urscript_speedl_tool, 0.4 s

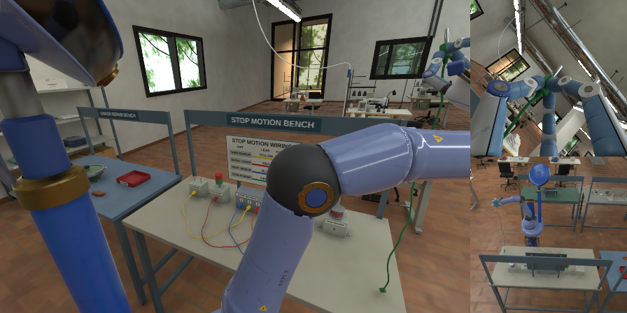R 429 -16 464, 8 -55 83, 83 -42 -36, 8, tips 0 -15 144, 6 3 142, -13 8 145. Base. Camera 1604, -2 37 93, 100 5 0

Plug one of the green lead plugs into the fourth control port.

speedl(in_tool([-0.001, -0.018, 0.015, 0.03, 0.04, 0.04]), a=5)
rq_move(255)
set_thumb([0.000, 0.000, 0.003])
set_index([0.000, 0.000, 0.000])
set_middle([0.000, 0.000, 0.000])
set_base([0.000, 0.000, 0.000])
